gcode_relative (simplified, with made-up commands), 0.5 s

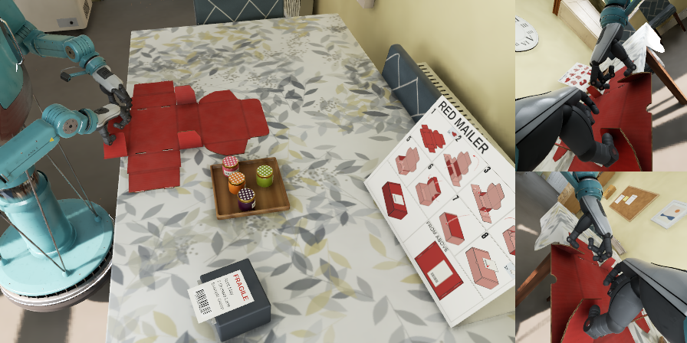R 393 -62 50, 25 19 -95, 61 73 31, 29, tips 17 17 107, 16 77 108, 6 44 74. L 393 51 49, 25 -19 -95, -63 71 -31, 28, tips 17 -17 106, 16 -77 108, 6 -44 75. Base. Camera 636 -1051 831, 11 69 -71, 99 -17 -1

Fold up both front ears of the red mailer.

T1 G91 G1 X0.5 Y10.6 Z-28.8 A3.7 B-2.7 C-2.1 S29.7
T1 M100 (thumb) -1.0 -0.3 0.5
T2 G91 G1 X1.0 Y-10.8 Z-28.8 A-3.2 B-3.0 C2.3 S28.8
T2 M100 (thumb) -1.1 0.6 0.2
